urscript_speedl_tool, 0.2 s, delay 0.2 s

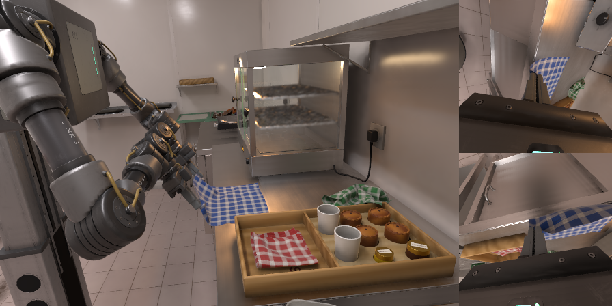R -124 385 742, 52 85 4, -7 0 100, 2. L -139 385 971, 61 79 5, 79 -61 6, 2. Base. Camera 456, -2 30 95, 100 7 0

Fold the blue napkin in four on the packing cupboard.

speedl(in_tool([-0.137, 0.011, 0.009, 0.02, 0.16, -0.02]), a=5) # right
rq_move(250) # right
speedl(in_tool([0.015, 0.155, 0.028, 0.07, 0.05, 0.05]), a=5) # left
rq_move(255) # left
set_base([0.000, 0.000, 0.00])
